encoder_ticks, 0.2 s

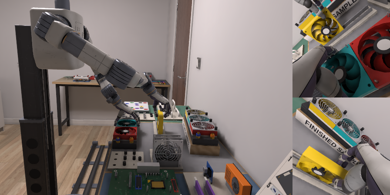R joints 60 15 -91 87 23 -74 86, 564 11 931, 0 -1 -100, 100 -4 0, 32, tips 15 23 124, 23 69 126, 6 71 125, -10 40 66, -22 39 59. L joints 21 30 -78 112 -10 -79 80, 372 53 852, 2 0 -100, -100 3 -2, 96, tips 16 20 119, 21 -114 119, 4 -112 123, -13 -112 119, -28 -106 101. Torso joints 860. Base. Camera 419 -1158 1299, 5 97 -22, 100 -4 3
2727,2223,1011,3036,2310,1204,3024,32,15,23,124,23,69,126,6,71,125,-10,40,66,-22,39,59,2291,2391,1160,3325,1930,1151,2957,96,16,20,119,21,-114,119,4,-112,123,-13,-112,119,-28,-106,101,860,0,0,2048

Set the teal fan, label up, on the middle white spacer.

2727,2223,1011,3036,2310,1203,3024,24,15,27,124,23,64,126,6,67,125,-10,40,66,-21,39,59,2292,2391,1160,3327,1932,1148,2955,96,17,25,116,21,-119,116,4,-117,120,-13,-116,116,-28,-111,97,860,0,0,2048
